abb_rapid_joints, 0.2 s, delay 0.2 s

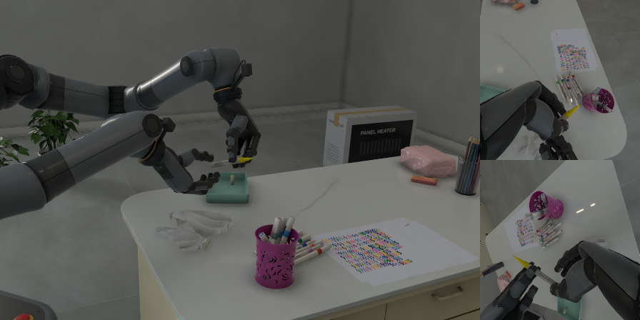R joints 70 11 -57 78 -135 53 -2, 549 302 182, 36 93 -7, 33 -20 -93, 23, tips 17 27 124, 25 66 125, 6 67 125, -14 66 121. L joints 33 64 -10 103 75 -94 98, 606 320 204, 5 -71 -70, -49 -63 61, 5, tips 17 -34 123, 24 -56 124, 6 -56 124, -14 -43 56. Torso joints 257. Camera 955 -645 557, -32 89 -33, 94 34 3
T_ROB_R: MoveAbsJ [69.6,10.5,-57.2,78.3,-135.5,52.6,-2.2], vmax, fine, tool0;
T_ROB_R: g_MoveTo 22.5;
T_ROB_R: Set_thumb [16.9,27.4,124.1];
T_ROB_R: Set_index [25.3,66.3,124.7];
T_ROB_R: Set_middle [5.6,66.6,124.9];
T_ROB_R: Set_ring [-14.3,66.4,121.3];
T_ROB_L: MoveAbsJ [32.9,63.7,-10.1,102.7,74.8,-93.6,98.0], vmax, fine, tool0;
T_ROB_L: g_MoveTo 5.5;
T_ROB_L: Set_thumb [17.1,-33.9,123.4];
T_ROB_L: Set_index [24.3,-56.2,124.3];
T_ROB_L: Set_middle [5.6,-55.6,124.3];
T_ROB_L: Set_ring [-13.6,-43.3,55.9];
Set_torso [256.6];

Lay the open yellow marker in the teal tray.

T_ROB_R: MoveAbsJ [65.1,24.9,-55.2,95.5,-131.7,56.0,-1.6], vmax, fine, tool0;
T_ROB_R: g_MoveTo 31.1;
T_ROB_R: Set_thumb [17.2,22.7,124.0];
T_ROB_R: Set_index [26.1,70.4,124.7];
T_ROB_R: Set_middle [5.6,70.7,124.9];
T_ROB_R: Set_ring [-15.1,70.5,121.2];
T_ROB_L: MoveAbsJ [27.0,67.9,-5.0,103.3,76.3,-93.2,90.9], vmax, fine, tool0;
T_ROB_L: g_MoveTo 0.0;
T_ROB_L: Set_thumb [17.6,-46.6,119.8];
T_ROB_L: Set_index [24.3,-50.1,122.1];
T_ROB_L: Set_middle [5.6,-48.7,122.1];
T_ROB_L: Set_ring [-13.4,-43.4,55.9];
